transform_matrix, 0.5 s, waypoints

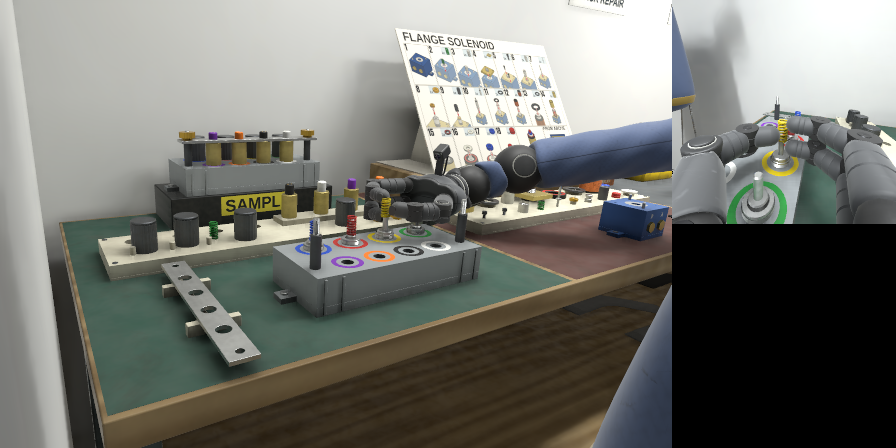R 595 -38 94, -29 96 1, 96 29 0, 6, tips 0 -16 159, 15 12 161, -15 12 160. Base. Camera 55 386 268, 81 -51 -28, -52 -85 4
matrix: 0.003 0.957 -0.291 0.595 -0.005 0.291 0.957 -0.038 1.000 -0.001 0.006 0.094; gripper: 0.006; thumb: 0.000 -0.016 0.159; index: 0.015 0.012 0.161; middle: -0.015 0.012 0.160
base: 0.000 0.000 0.000

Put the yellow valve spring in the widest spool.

matrix: 0.003 0.957 -0.291 0.595 -0.005 0.291 0.957 -0.038 1.000 -0.001 0.006 0.087; gripper: 0.000; thumb: 0.000 -0.013 0.157; index: 0.015 0.010 0.160; middle: -0.015 0.010 0.159
